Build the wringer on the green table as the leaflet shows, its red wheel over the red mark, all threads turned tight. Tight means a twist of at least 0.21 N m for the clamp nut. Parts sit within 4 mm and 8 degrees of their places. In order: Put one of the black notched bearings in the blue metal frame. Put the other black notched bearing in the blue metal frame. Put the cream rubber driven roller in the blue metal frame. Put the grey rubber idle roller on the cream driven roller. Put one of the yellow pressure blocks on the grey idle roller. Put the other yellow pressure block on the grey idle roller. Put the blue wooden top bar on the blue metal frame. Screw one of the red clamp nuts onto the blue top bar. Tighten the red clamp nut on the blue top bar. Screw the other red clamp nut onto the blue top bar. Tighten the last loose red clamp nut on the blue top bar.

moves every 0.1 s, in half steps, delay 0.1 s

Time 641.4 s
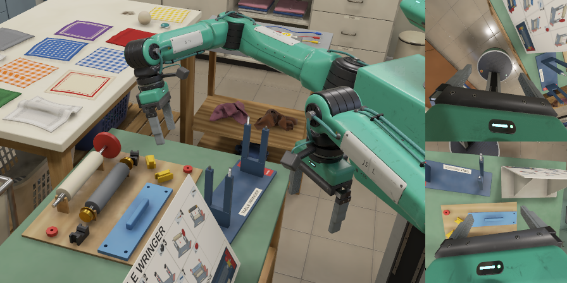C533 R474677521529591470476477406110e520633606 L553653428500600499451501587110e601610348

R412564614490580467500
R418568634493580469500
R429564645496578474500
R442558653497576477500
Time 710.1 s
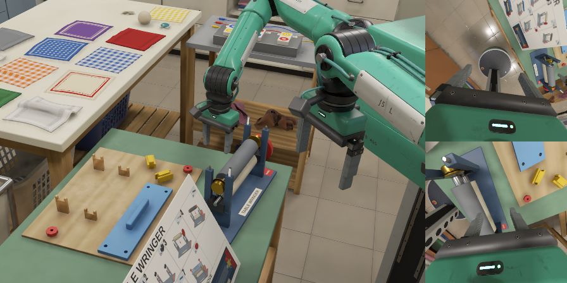C533 R508703551501600500420501560057e548613627 L553628428500600499451501587110e601585348

R388518545500534502500
R393520544501534502500
R407534537501530502500
R425550529501524502500
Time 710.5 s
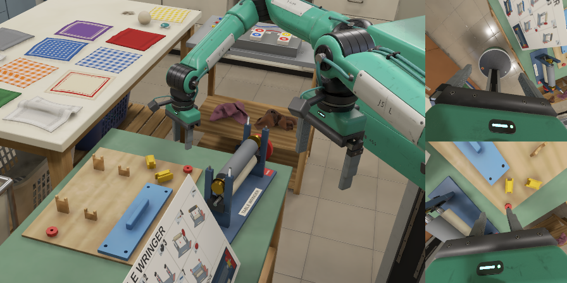C533 R483708561501600500438501579047e541616623 L553628428500600499451501587110e601585348

R454572518501514502500
R480586507
R496578501
R502556499500500502500
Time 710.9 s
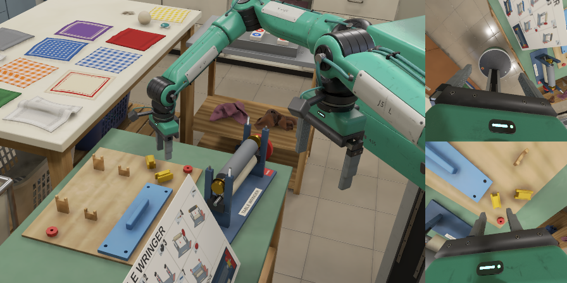C533 R471724565501600501448500586047e533622617 L553628428500600499451501587110e601585348

R504532499
R504516499
R502504499
hold
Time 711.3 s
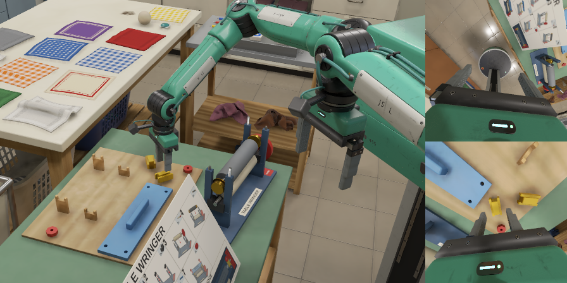C533 R471733565500600500448500586047e531625615 L553628428500600499451501587110e601585348

hold
hold
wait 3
R504514499
R504534499
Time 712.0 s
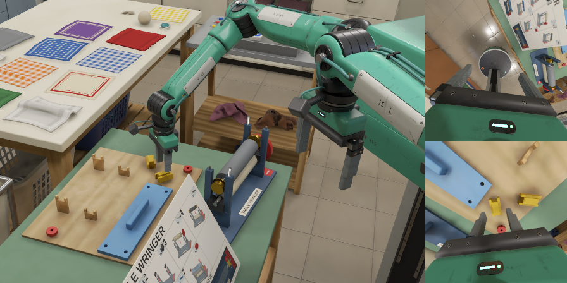C533 R471733565500600500448500586047e530625615 L553628428500600499451501587110e601585348

R502546499e477516478
R502546500e479518478
R502532499
R504518499
